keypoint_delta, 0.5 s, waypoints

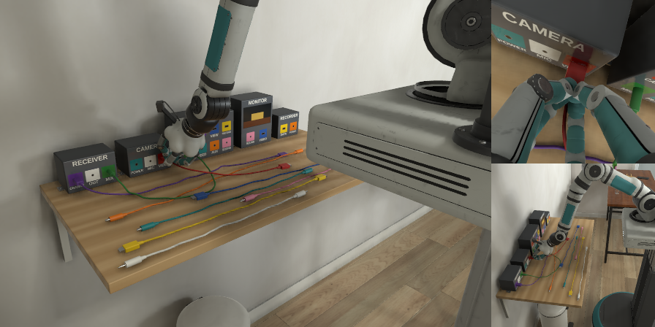R -199 367 943, -50 70 51, 87 41 28, 4, tips 0 -7 146, 0 2 144, 6 10 146, -4 11 145, -9 -3 145. Base. Camera 1336, 0 38 93, 100 -1 0

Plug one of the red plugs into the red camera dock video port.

R500502500481488495517506507t500485501i522491503m507507501r490507502l489496502 B501500500
